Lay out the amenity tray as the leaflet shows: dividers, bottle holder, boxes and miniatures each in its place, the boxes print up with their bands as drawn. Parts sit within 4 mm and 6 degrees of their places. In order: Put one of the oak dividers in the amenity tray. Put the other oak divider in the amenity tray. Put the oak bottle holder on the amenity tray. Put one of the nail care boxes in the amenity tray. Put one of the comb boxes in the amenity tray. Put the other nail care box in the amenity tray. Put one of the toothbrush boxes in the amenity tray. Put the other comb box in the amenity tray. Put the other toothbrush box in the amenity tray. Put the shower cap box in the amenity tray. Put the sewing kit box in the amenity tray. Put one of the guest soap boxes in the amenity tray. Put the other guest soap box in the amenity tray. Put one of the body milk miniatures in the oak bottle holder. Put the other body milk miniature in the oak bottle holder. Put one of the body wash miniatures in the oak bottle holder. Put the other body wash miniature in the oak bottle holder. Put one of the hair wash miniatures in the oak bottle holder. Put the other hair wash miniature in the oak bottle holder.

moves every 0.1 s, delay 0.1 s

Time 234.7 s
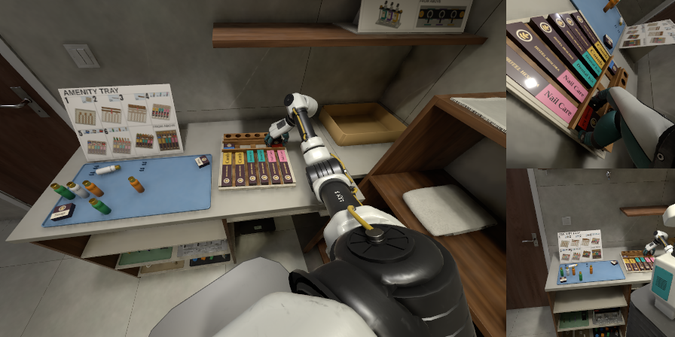C549 R532634407510597521402513488055t516516625i523585626m503586627r490540566l479539560e554593324 E468547

R502499498500500500500t498489500m502498499
R501493499t499494500
R500485498t500501500i501499500
R497470498500501500500t500504500
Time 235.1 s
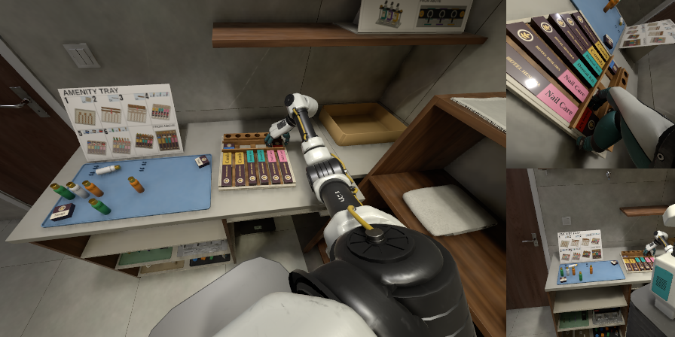C549 R533633406510597521402512488063t515506624i523584626m506584625r490540566l479539560e554593324 E468547

R493459497500504500500i500499500
R484456496499510501500m501500500
R475463494498517502500
R465476492497523502500t500501500
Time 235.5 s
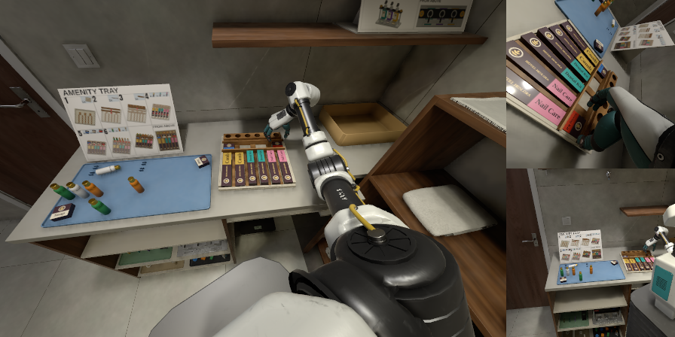C549 R529619406511598519401512497059t515509624i524583626m506584625r490540566l479539560e554592325 E468547

R459487492496527503500
R454494491496530504500
R454496491497531504500
R455498491497531504500
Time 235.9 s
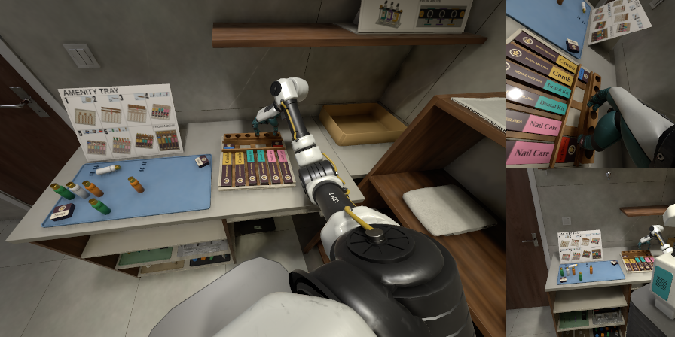C549 R513614403512599510406508533059t515510624i524583626m507584625r490540566l479539560e544599322 E468547

R456498491498530504500
R456498491499530505500
R456499490499530505500
R456499490499531505500
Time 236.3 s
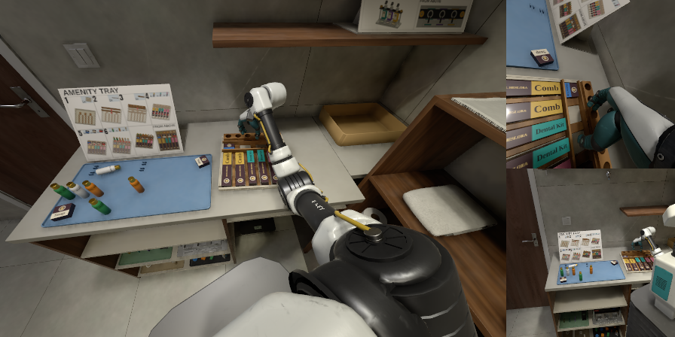C549 R495614399508600503427504569058t515510624i524583626m507584625r490540566l479539560e527605317 E468547

R457498490500530504500
R459497491500528504500
R463498491501525504500
R473498493501519503500
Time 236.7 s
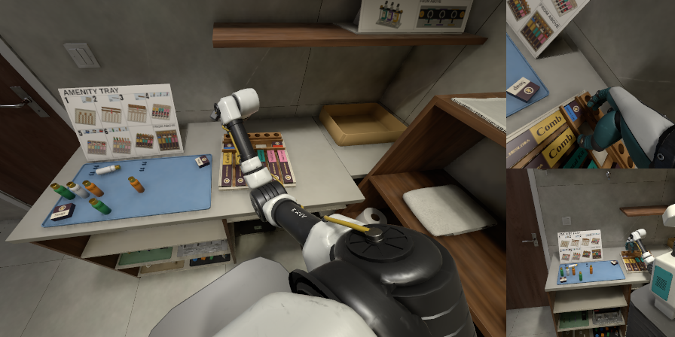C549 R478614396502600499460501592058t515510624i524583626m507584625r490540566l479539560e508606310 E468547

R483499495501513501500
R492498498
hold
hold
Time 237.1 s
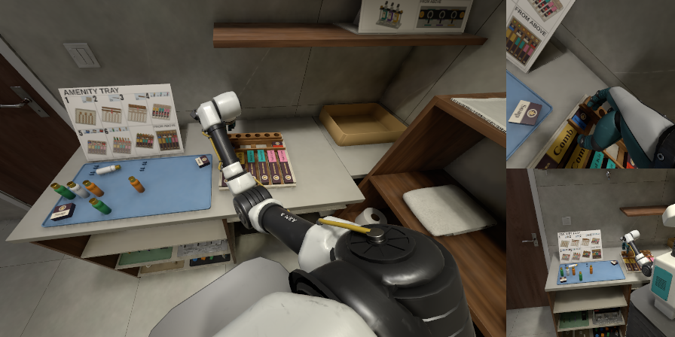C549 R472614395500600500475500597058t515510624i524583626m507584625r490540566l479539560e503605307 E468547

hold
hold
hold
B499498504
B495492517
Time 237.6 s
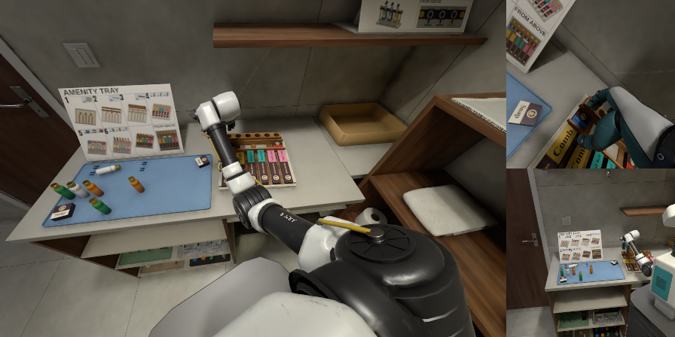C549 R472614395500600500474500597058t515510624i524583626m507584625r490540566l479539560e503605307 E468547

B491483534
B487475549
B485470559
B483467564
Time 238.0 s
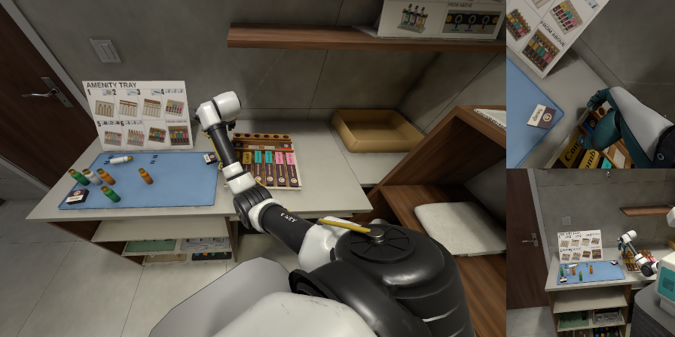C549 R472614395500600500474500597058t515510624i524583626m507584625r490540566l479539560e504606308 E468547

B484469561
B486473553
B490480541
B494488525
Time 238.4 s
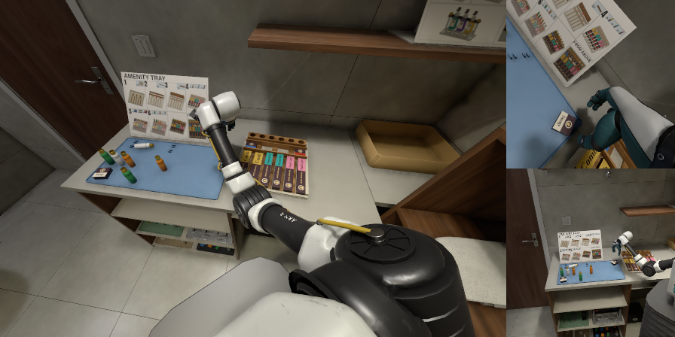C549 R471614395500600500474500597058t515510624i524583626m507584625r490540566l479539560e501605307 E468547

hold
hold
hold
hold
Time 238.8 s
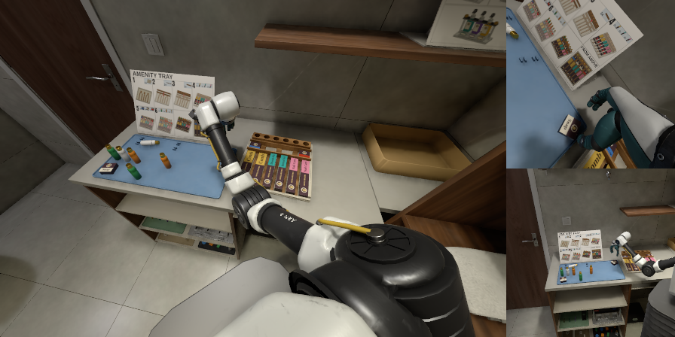C549 R471614395501600500474500597058t515510624i524583626m507584625r490540566l479539560e503605307 E468547

hold
hold
hold
hold
